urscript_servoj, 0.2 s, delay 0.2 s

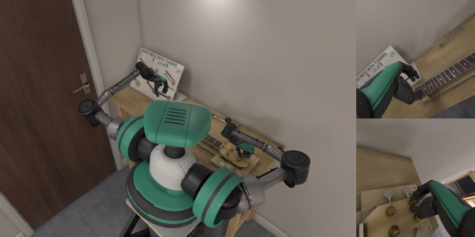R joints 103 29 -104 112 62 -100 128, 468 -81 921, 0 2 -100, 71 -70 -1, 10, tips 15 35 124, 24 60 125, 5 59 125, -10 43 56, -22 42 51. L joints 111 103 -83 114 89 -74 11, 417 463 1081, -1 0 -100, -100 1 1, 33, tips 15 -23 124, 23 -71 125, 6 -71 125, -10 -40 66, -21 -39 60. Torso joints 248. Base. Camera -370 -400 1890, 56 51 -65, 68 -73 0
servoj([1.7915, 0.5008, -1.8129, 1.9569, 1.0771, -1.7470, 2.2380]) # right
rq_move(229) # right
set_thumb([0.015, 0.035, 0.124]) # right
set_index([0.024, 0.060, 0.125]) # right
set_middle([0.005, 0.059, 0.125]) # right
set_ring([-0.010, 0.043, 0.056]) # right
set_little([-0.022, 0.042, 0.051]) # right
servoj([1.9374, 1.7960, -1.4504, 1.9877, 1.5457, -1.2981, 0.1924]) # left
rq_move(167) # left
set_thumb([0.015, -0.023, 0.124]) # left
set_index([0.023, -0.071, 0.125]) # left
set_middle([0.006, -0.071, 0.125]) # left
set_ring([-0.010, -0.040, 0.066]) # left
set_little([-0.021, -0.039, 0.060]) # left
set_torso([0.248])
set_base([0.000, 0.000, 0.0000])

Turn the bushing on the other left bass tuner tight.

servoj([1.9369, 0.2098, -2.0151, 1.5209, 1.7016, -1.8211, 2.8962]) # right
rq_move(255) # right
set_thumb([0.020, 0.048, 0.120]) # right
set_index([0.023, 0.053, 0.123]) # right
set_middle([0.005, 0.051, 0.121]) # right
set_little([-0.021, 0.041, 0.052]) # right
servoj([1.9368, 1.7921, -1.4507, 1.9864, 1.5450, -1.2985, 0.1946]) # left
set_thumb([0.015, -0.022, 0.124]) # left
set_index([0.024, -0.071, 0.125]) # left
set_base([0.000, 0.000, 0.0002])
